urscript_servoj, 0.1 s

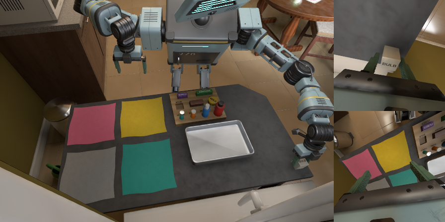R joints 22 120 37 125 -53 90 -132, 370 -320 312, 0 0 -100, 0 100 0, 110. L joints 110 46 -79 53 77 -71 19, 681 483 35, 23 6 -97, -22 98 0, 54. Torso joints 296. Base. Camera 1035 -124 925, -58 -3 -81, -4 100 -1
servoj([0.3810, 2.1002, 0.6405, 2.1738, -0.9317, 1.5662, -2.3111]) # right
rq_move(0) # right
servoj([1.9130, 0.8091, -1.3798, 0.9186, 1.3449, -1.2459, 0.3400]) # left
rq_move(129) # left
set_torso([0.296])
set_base([0.000, 0.000, 0.0000])

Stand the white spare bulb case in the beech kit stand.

rq_move(133) # left
